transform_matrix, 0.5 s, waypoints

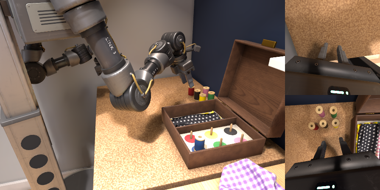R 533 -220 122, 37 -7 -93, -18 -98 1, 43. L 304 127 72, 18 -16 -97, -67 -74 0, 31. Camera -60 -784 461, 47 76 -44, 83 -55 -6
right matrix: 0.913 -0.176 0.369 0.533 -0.161 -0.984 -0.071 -0.220 0.376 0.005 -0.927 0.122; gripper: 0.043
left matrix: 0.721 -0.669 0.182 0.304 -0.649 -0.744 -0.161 0.127 0.243 -0.002 -0.970 0.072; gripper: 0.031

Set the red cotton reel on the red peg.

right matrix: 0.928 -0.015 0.373 0.618 -0.013 -1.000 -0.009 -0.162 0.373 0.004 -0.928 0.092
left matrix: 0.721 -0.668 0.181 0.304 -0.648 -0.744 -0.162 0.126 0.243 -0.001 -0.970 0.072
